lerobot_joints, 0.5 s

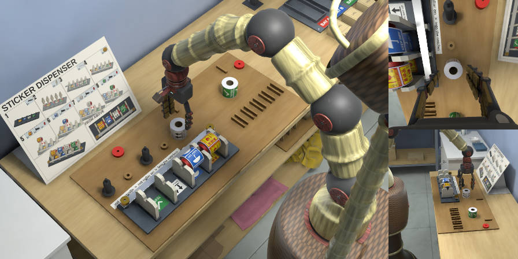R joints 5 25 26 87 0 42 91, 637 -54 92, 1 0 -100, 100 -10 1, 73. Torso joints 249. Base. Camera -102 821 1492, 38 -49 -79, -80 -60 -1
{"j1.pos": 5.1, "j2.pos": 24.9, "j3.pos": 26.1, "j4.pos": 86.8, "j5.pos": -0.1, "j6.pos": 41.5, "j7.pos": 90.6, "grip.pos": 55, "t1.pos": 249.3, "forward.pos": 0.0, "left.pos": 0.0, "turn_left.pos": 0.0}

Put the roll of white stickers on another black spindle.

{"j1.pos": 5.1, "j2.pos": 27.9, "j3.pos": 27.7, "j4.pos": 85.9, "j5.pos": -0.2, "j6.pos": 38.1, "j7.pos": 90.7, "grip.pos": 36, "t1.pos": 249.3, "forward.pos": 0.0, "left.pos": 0.0, "turn_left.pos": 0.0}
